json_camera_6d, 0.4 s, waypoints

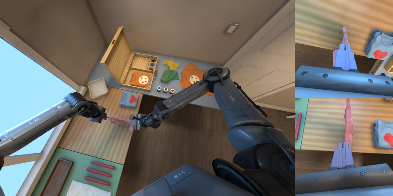R -104 172 679, -64 24 73, 3 -94 34, 2. L -301 139 690, 0 40 92, 18 -90 39, 2. Base. Head -25 67. Camera 965, 0 -40 -92
{"right": {"position": [-0.104, 0.172, 0.679], "rotation": [-0.767, -0.237, -0.597, 0.029, -0.942, 0.336], "gripper": 0.002}, "left": {"position": [-0.301, 0.139, 0.690], "rotation": [-0.984, -0.163, 0.073, 0.179, -0.904, 0.389], "gripper": 0.002}, "base": [0.000, 0.000, 0.000], "head": [-0.429, 1.162]}

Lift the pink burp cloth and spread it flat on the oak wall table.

{"right": {"position": [-0.105, 0.172, 0.679], "rotation": [-0.767, -0.237, -0.597, 0.031, -0.942, 0.335], "gripper": 0.000}, "left": {"position": [-0.302, 0.138, 0.690], "rotation": [-0.984, -0.164, 0.073, 0.180, -0.904, 0.387], "gripper": 0.000}, "base": [-0.011, 0.000, -0.044], "head": [-0.429, 1.162]}
